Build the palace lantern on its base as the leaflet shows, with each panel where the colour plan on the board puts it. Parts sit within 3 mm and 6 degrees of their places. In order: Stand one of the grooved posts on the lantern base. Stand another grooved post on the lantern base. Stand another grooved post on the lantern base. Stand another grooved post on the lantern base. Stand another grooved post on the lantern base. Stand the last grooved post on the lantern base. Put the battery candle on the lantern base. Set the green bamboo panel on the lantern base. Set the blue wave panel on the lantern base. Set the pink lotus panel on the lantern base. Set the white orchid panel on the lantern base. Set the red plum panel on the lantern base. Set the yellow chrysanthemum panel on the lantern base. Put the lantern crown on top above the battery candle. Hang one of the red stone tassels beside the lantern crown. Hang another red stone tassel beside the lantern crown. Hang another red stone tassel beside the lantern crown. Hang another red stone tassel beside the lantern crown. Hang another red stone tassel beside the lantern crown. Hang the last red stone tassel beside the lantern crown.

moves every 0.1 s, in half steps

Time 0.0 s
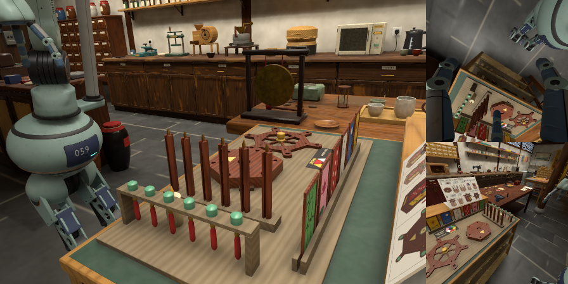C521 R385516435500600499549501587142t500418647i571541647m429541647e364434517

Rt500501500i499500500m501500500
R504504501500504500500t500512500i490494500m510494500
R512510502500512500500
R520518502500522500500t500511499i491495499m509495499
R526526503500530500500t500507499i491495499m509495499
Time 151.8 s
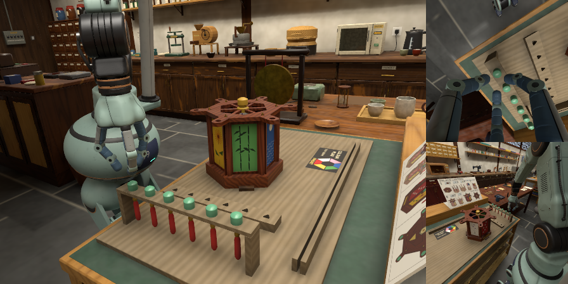C521 R451567390500600499600500496030t500477646i520512647m480511647e437448455

R502554502
R500534500
R500516500
R500506500
hold
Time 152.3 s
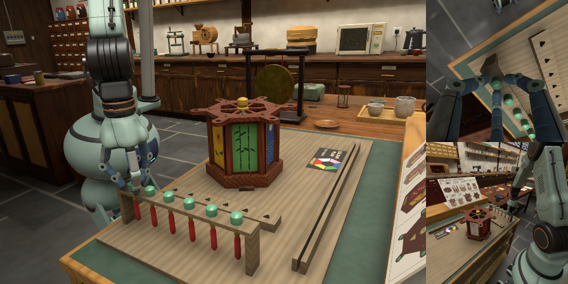C521 R452576391500600499600500496030t500477646i520512647m480511647e439452451

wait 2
Rt500511500i491494500m510495500
Rt500503499i495497498m505497498
Rt500504500i496498500m504498500
Rt500501499i498499499m502499499
Rt500508497i491495496m509495496
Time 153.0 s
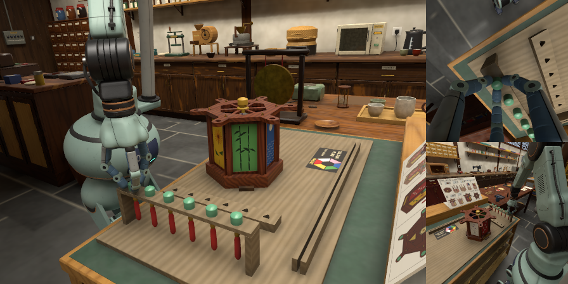C521 R452576391500600499600500496019t500483646i515509647m485508647e439452451

Rt500513494i484490491m516491491
Rt500516493i481489489m519489489
hold
R500494500t500514493
R500482500i482489489
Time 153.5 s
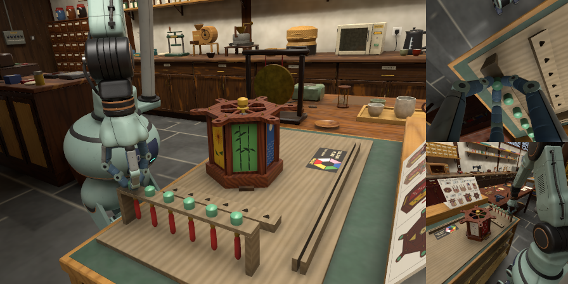C521 R452575391500600499600500496015t500485646i514508646m486507646e439451451

R498460500m519490489
R498434500
R500412500
R502398502
R508396512
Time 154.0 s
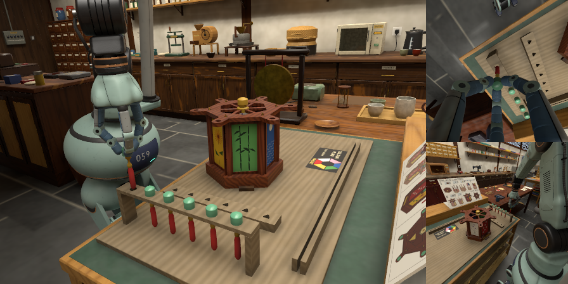C521 R452553391500600498600500496015t500485646i514508646m486507646e435445461

R518402530
R532418552
R544440572
R552458586
R554466593
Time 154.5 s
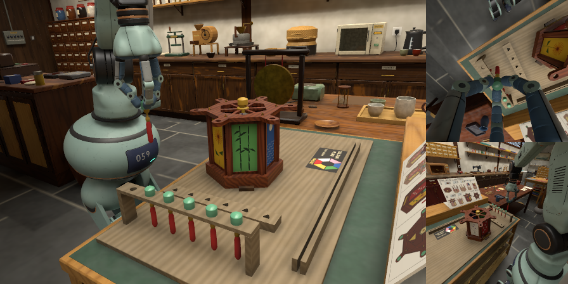C521 R462535409500600498600500496015t500485646i514508646m486507646e432437481

R554468593
R555468591
R556470593
R556472593
R556478593m519491489
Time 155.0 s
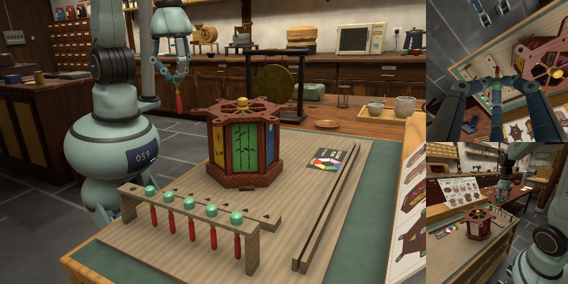C521 R477527434500600498600500496015t500485646i514508646m486507646e426434496

R560488596
R559496598
R558500596
R558502596
R558502596
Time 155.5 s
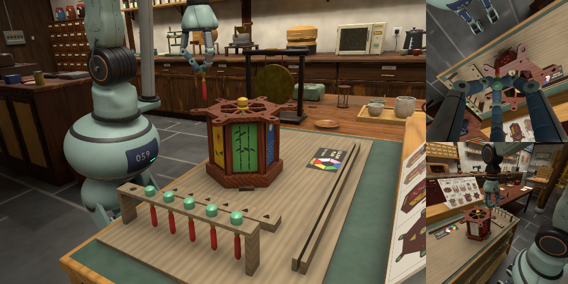C521 R492526460500600498600500496015t500485646i514508646m486508646e420433499

R555504591
R547506577
R537510559
R522516533
R509516514
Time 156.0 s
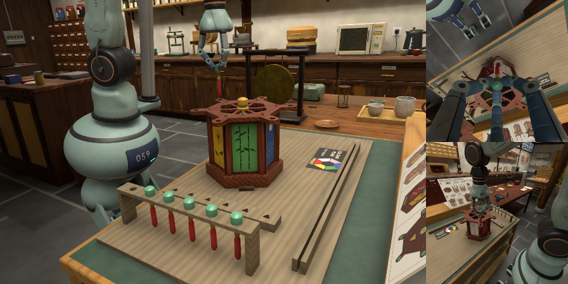C521 R501528475500600499600500496015t500485646i514508646m486508646e423433496

R503510505
R500504500502500498500
R500500500
hold
hold
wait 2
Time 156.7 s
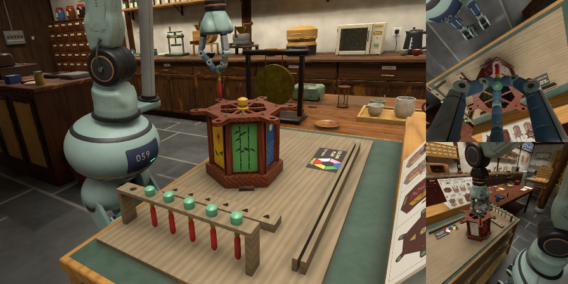C521 R502529476501600500600499496015t500485646i514508646m486508646e424433496

R500508500
R500516502
R500524502498500502500
R500530500m519492489
R500546500500500500500
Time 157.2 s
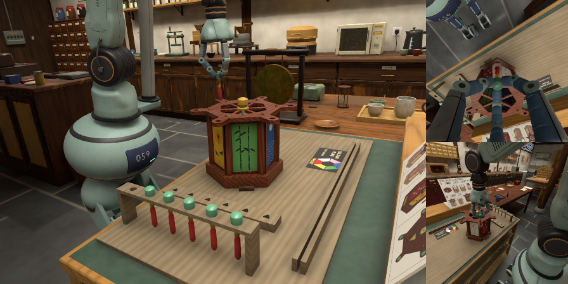C521 R502535476500600499600500496015t500485646i514509646m487508646e426434495

R500562500
R500564500
R498554500
R498538500
R500524500
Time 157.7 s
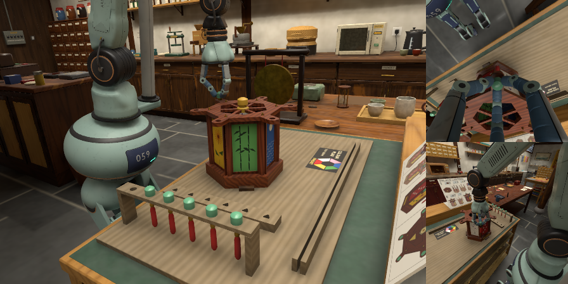C521 R502549476500600499600500496015t500485646i514509646m487508646e433435493

hold
R500504500
hold
hold
R500498500t500510495i486491492m515494492
R500496500t500503499i495497498m505498498
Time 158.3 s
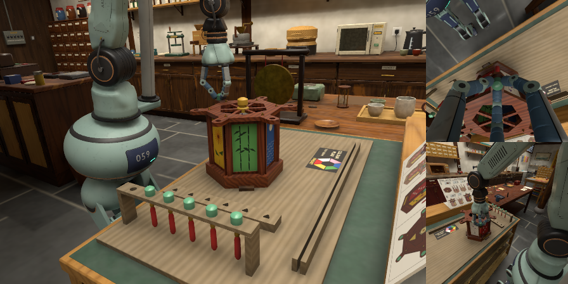C521 R502550476500600499600500496015t500485646i514509646m487508646e434435493

Rt500499500i501500500m499500500
R500496500t500497500i503502500m497502500
R500484500t500495500i504502500m496502500
R499474496t500494500i505503500m495503500
R486468470i504502500
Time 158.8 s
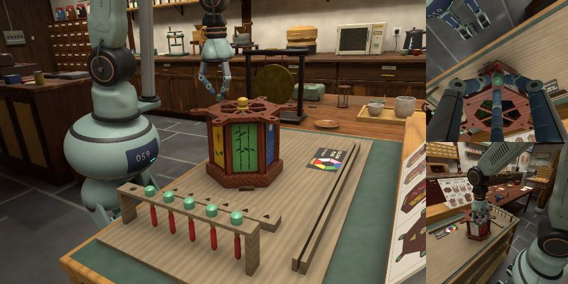C521 R501546475500600499600500496027t500479646i519511646m482511646e432435494

R473470441i502501500
R464482415
R459494402
R456500397
R454502399
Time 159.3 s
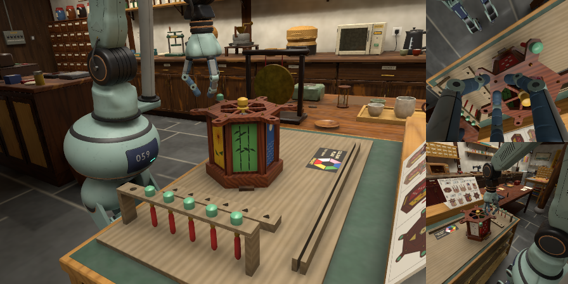C521 R491542451501600500600499496030t500477646i520512646m480512646e429434493

R454502397t500499500
R454504397
R454504395
R454502395
R454502397
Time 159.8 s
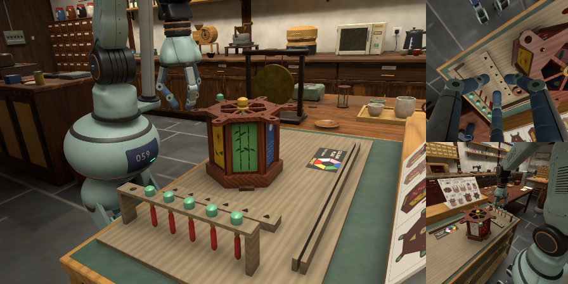C521 R478543423500600500600500496031t500476646i520512646m480512646e434436485

R456504397
R454504397
R456506397
R457516399
R459530404
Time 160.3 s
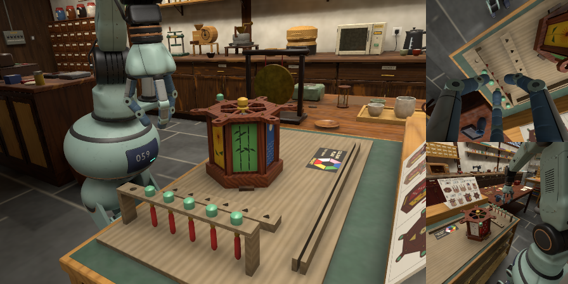C521 R467545395500600500600500496031t500476646i520512646m480512646e438442469

R466548419
R474564439
R485580466
R495588487
R500586498
